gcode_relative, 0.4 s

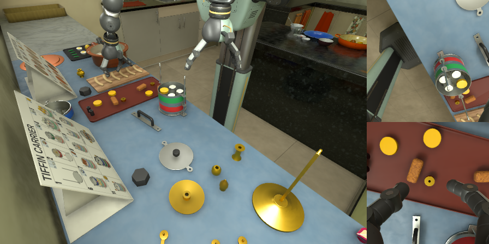R 593 -235 1029, 6 -24 -97, -97 -24 0, 45, tips 0 -32 145, 23 103 129, 0 31 147, -23 101 131. L 449 244 1181, -1 0 -100, 83 -56 0, 126, tips 0 85 139, 23 -84 140, 0 -84 140, -23 -84 140. Base. Camera 937 600 1456, -53 -53 -67, -72 69 2

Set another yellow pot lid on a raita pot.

T1 G91 G1 X4.6 Y-60.6 Z-67.1 A-0.4 B-0.3 C-8.0 S45.8
T2 G91 G1 X0.0 Y-0.9 Z0.2
